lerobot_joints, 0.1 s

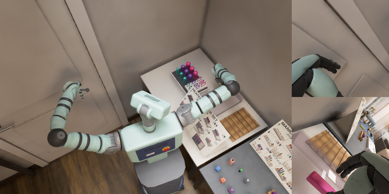R joints 59 106 -89 90 -117 114 -53, 227 -620 142, -3 2 -100, -99 -15 2, 40, tips 13 13 105, 18 66 105, 4 66 105. L joints 5 135 12 112 131 -58 50, 440 330 414, 0 0 -100, -100 0 0, 81, tips 13 10 103, 18 -89 104, 3 -90 105. Torso joints 275. Base. Camera -431 72 1617, 49 -9 -87, -32 -95 -8
{"right_j1.pos": 58.9, "right_j2.pos": 106.4, "right_j3.pos": -89.1, "right_j4.pos": 90.0, "right_j5.pos": -117.1, "right_j6.pos": 113.8, "right_j7.pos": -53.0, "right_grip.pos": 50, "right_thumb_x.pos": 12.5, "right_thumb_y.pos": 13.5, "right_thumb_z.pos": 104.5, "right_index_x.pos": 17.8, "right_index_y.pos": 65.8, "right_index_z.pos": 105.1, "right_middle_x.pos": 3.6, "right_middle_y.pos": 66.4, "right_middle_z.pos": 105.2, "left_j1.pos": 4.8, "left_j2.pos": 135.0, "left_j3.pos": 12.4, "left_j4.pos": 112.0, "left_j5.pos": 131.1, "left_j6.pos": -58.2, "left_j7.pos": 49.6, "left_grip.pos": 100, "left_thumb_x.pos": 12.7, "left_thumb_y.pos": 10.4, "left_thumb_z.pos": 103.3, "left_index_x.pos": 17.8, "left_index_y.pos": -89.1, "left_index_z.pos": 104.2, "left_middle_x.pos": 3.4, "left_middle_y.pos": -89.6, "left_middle_z.pos": 105.2, "t1.pos": 275.3, "forward.pos": 0.0, "left.pos": 0.0, "turn_left.pos": 0.0}

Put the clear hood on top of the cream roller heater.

{"right_j1.pos": 58.1, "right_j2.pos": 107.6, "right_j3.pos": -89.2, "right_j4.pos": 92.2, "right_j5.pos": -117.4, "right_j6.pos": 109.7, "right_j7.pos": -51.1, "right_grip.pos": 52, "right_thumb_x.pos": 12.5, "right_thumb_y.pos": 11.8, "right_thumb_z.pos": 104.5, "right_index_x.pos": 17.8, "right_index_y.pos": 66.8, "right_index_z.pos": 104.6, "right_middle_x.pos": 4.1, "right_middle_y.pos": 66.9, "right_middle_z.pos": 105.2, "left_j1.pos": 4.4, "left_j2.pos": 135.2, "left_j3.pos": 12.6, "left_j4.pos": 111.8, "left_j5.pos": 131.1, "left_j6.pos": -58.1, "left_j7.pos": 49.5, "left_grip.pos": 100, "left_thumb_x.pos": 12.7, "left_thumb_y.pos": 10.4, "left_thumb_z.pos": 103.3, "left_index_x.pos": 17.8, "left_index_y.pos": -89.1, "left_index_z.pos": 104.2, "left_middle_x.pos": 3.4, "left_middle_y.pos": -89.6, "left_middle_z.pos": 105.2, "t1.pos": 275.2, "forward.pos": 0.0, "left.pos": 0.0, "turn_left.pos": 0.0}
